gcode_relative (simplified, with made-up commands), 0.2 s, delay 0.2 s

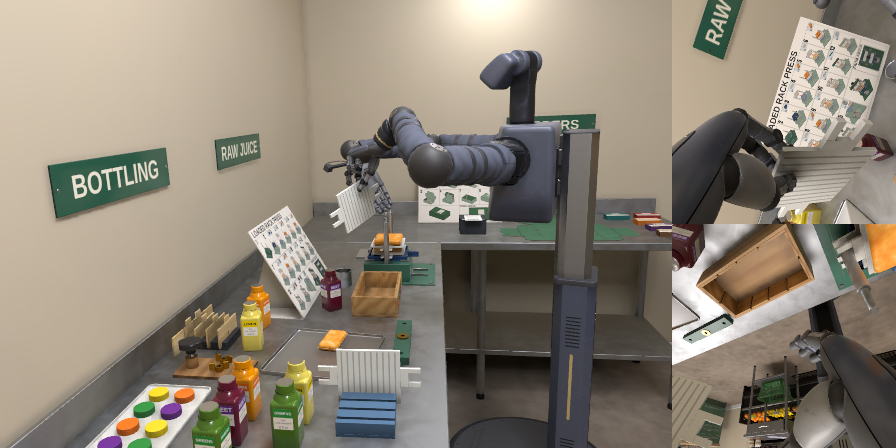R 472 103 1160, -66 75 -8, -19 -27 -94, 96, tips 15 -24 116, 21 117 117, 4 118 118, -13 118 115, -27 114 95. L 444 296 1203, 19 31 -93, -94 33 -8, 0, tips 13 -39 123, 26 -53 125, 1 -54 125, -10 -43 56, -22 -42 51. Base. Camera -156 1631 1414, 44 -87 -21, -90 -44 -5

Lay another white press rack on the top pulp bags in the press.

T2 G91 G1 X-6.6 Y-46.2 Z1.0 A-1.1 B0.4 C-9.4 S0.3
T2 M100 (index) -0.8 1.3 -1.1
